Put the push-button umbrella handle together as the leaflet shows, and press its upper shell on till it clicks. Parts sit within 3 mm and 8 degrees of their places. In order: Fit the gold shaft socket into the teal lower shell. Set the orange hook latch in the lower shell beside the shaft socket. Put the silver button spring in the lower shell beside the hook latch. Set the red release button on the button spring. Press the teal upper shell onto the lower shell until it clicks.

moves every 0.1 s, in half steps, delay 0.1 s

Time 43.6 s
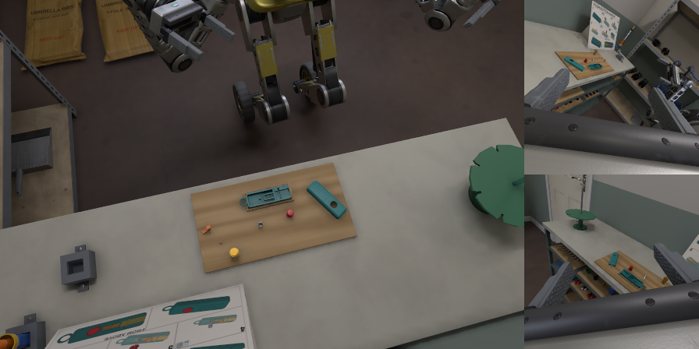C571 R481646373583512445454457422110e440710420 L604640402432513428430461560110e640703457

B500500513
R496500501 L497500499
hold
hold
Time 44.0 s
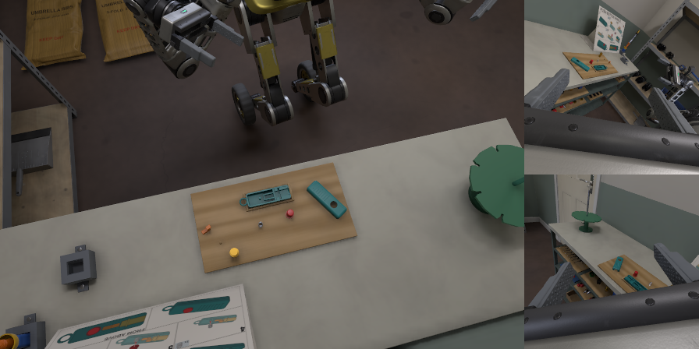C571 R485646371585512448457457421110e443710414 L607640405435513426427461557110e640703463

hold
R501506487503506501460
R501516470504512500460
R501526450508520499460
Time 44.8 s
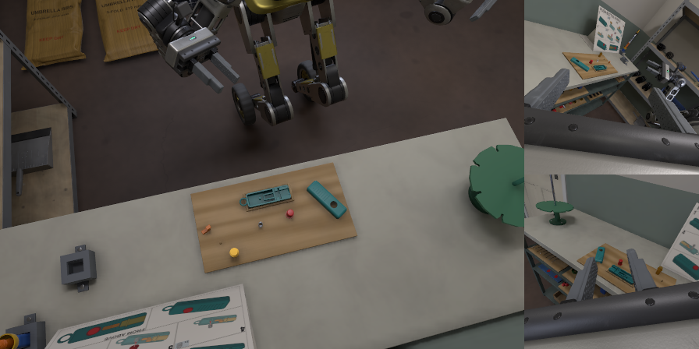C571 R485655353570519431439464429042e445712417 L607640405435513426427461557110e640703463

R503544415514536497500
R503544415514536497500
R503542415513536495500e519502477
R501542418513536495500e529504469
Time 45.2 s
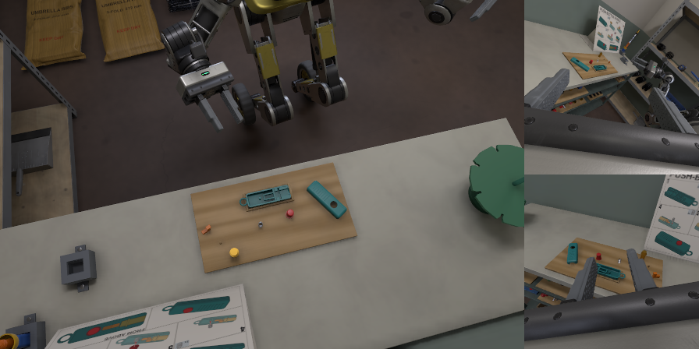C571 R486665335550526417421473444042e446713416 L607640405435513426427461557110e640703463

R501544418512538493500
R503542417512538493500
R503542417512536493500
R503542417512536491500
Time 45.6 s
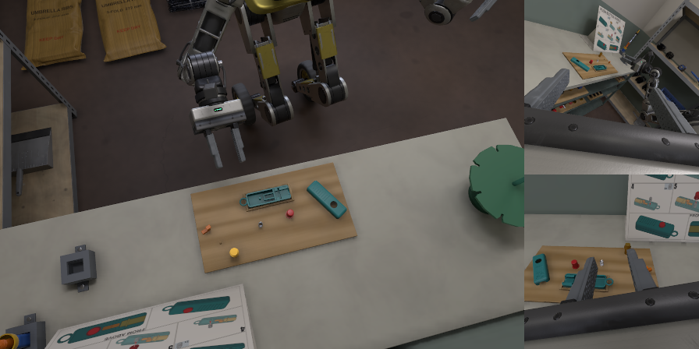C571 R487675316527532409408481466042e453713409 L607640405435513426427461557110e640703463

R505540421509536490500e525484460
R507530432507530491500e447440463
R504524447506522493500e394394461
R501526454506520493500e404376459
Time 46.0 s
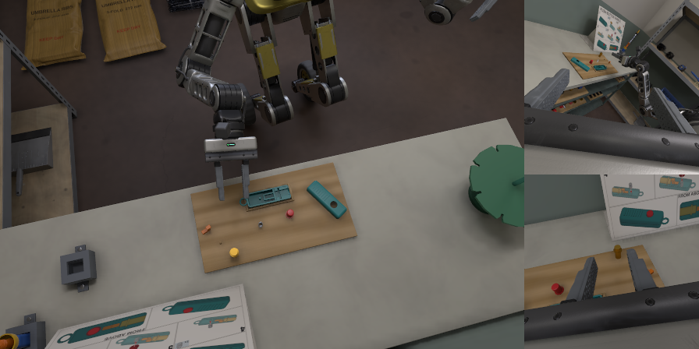C571 R488682300507537407401489488042e454708400 L607640405435513426427461557110e640703463

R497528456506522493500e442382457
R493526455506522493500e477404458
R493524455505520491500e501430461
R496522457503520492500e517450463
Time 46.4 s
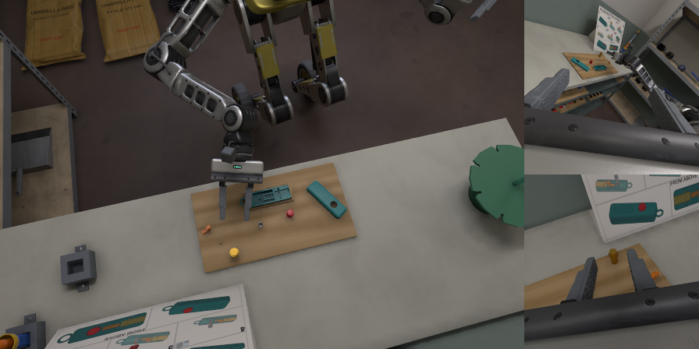C571 R488688290494541409400493503042e441684391 L607640405435513426427461557110e640703463

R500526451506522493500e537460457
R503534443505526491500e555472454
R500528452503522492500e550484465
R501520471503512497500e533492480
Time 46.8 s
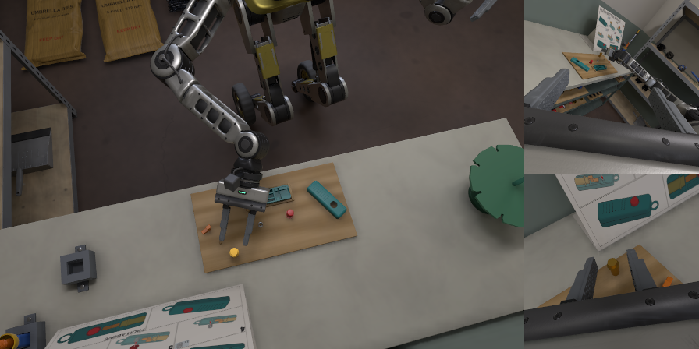C571 R488695279481544412402499521042e449675381 L607640405435513426427461557110e641703463

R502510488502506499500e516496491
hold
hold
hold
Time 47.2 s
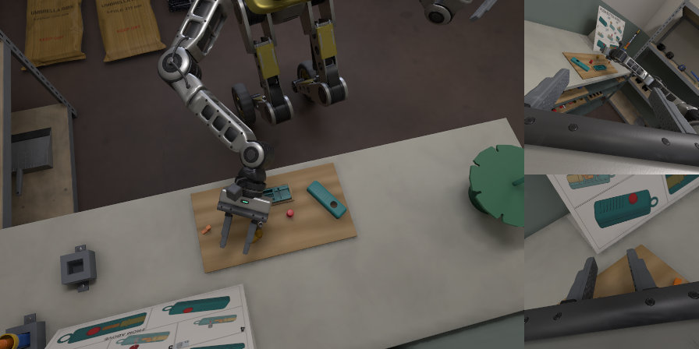C571 R488696276478545414403500525042e453674379 L607640405435513426427461557110e640703463

hold
hold
R503502501502504499500
R506502504506510498500
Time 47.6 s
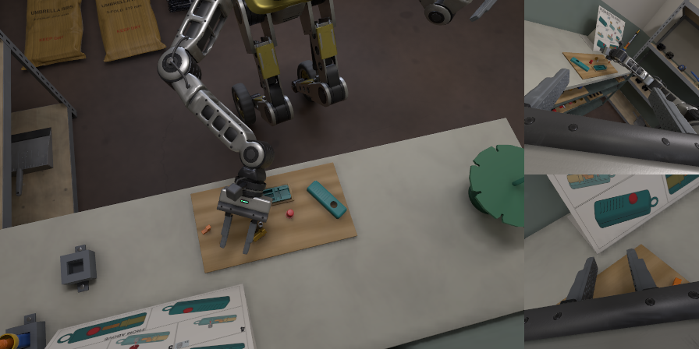C571 R488696277477546414403500525042e453674379 L607640405435513426427461557110e640703463

R514502507511518496500e532490483
R518504512515526494500e544478476
R519502516517530493500e551472475
R519502516516532491500e557470475
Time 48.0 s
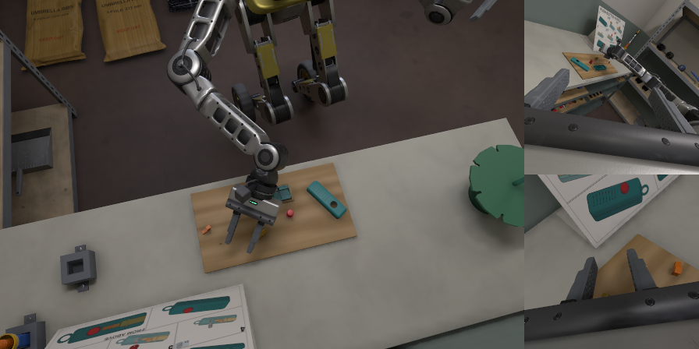C571 R491697279466554423408500540042e460672375 L607640405435513426427461557110e640703463

R521504515516532491500e558464479
R521504515516532491500e564466481
R521502515515532490500e566476487
R521504515514530488500
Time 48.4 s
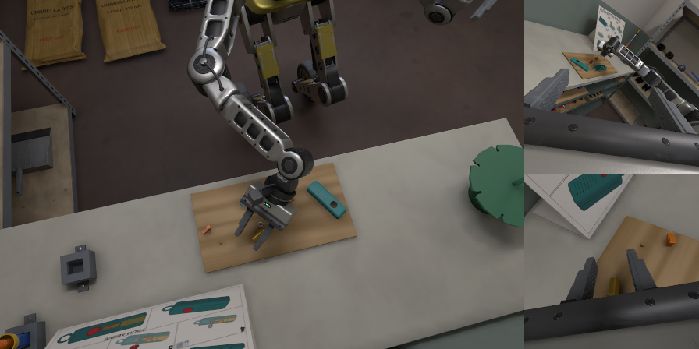C571 R496698282453565440421500562042e473664370 L607640405435513426427461557110e640703463

R518504512513528488500
R515506511511526489500
R512506508506518493500
R507506506503510497500
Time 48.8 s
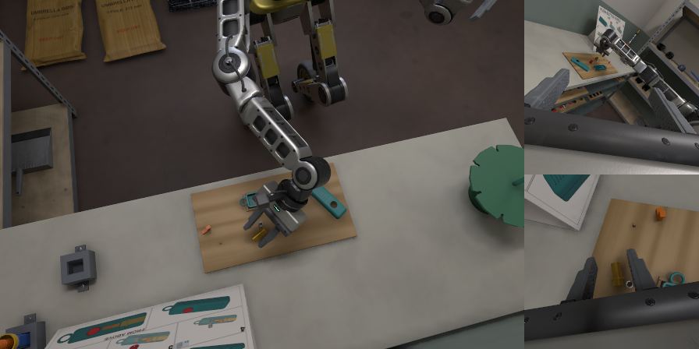C571 R499699285448574457435500576042e487661369 L607640405435513426427461557110e641703463

R503504503
hold
R500500500500500500500
hold
R500502500500500500494
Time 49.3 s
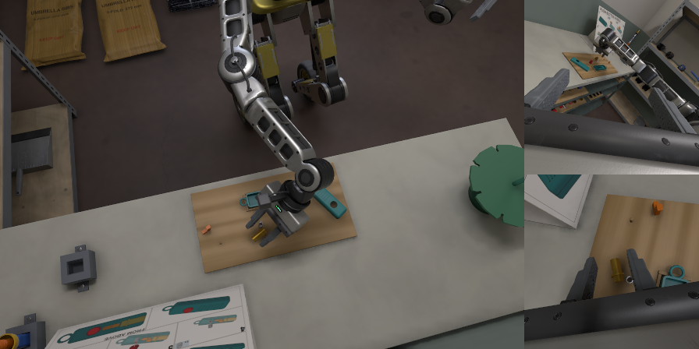C571 R500700285448575459438500578042e490661369 L607640405435513426427461557110e641703463

R500508500
R500518500500498500500
R500528500
R497532499500498500500
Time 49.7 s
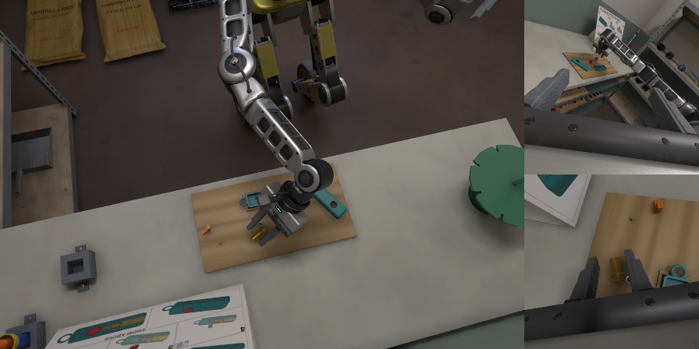C571 R500702285448575458437500578036e490662369 L607640405435513426427461557110e641703463

R498526501
R500516500
R500506500
R500502500
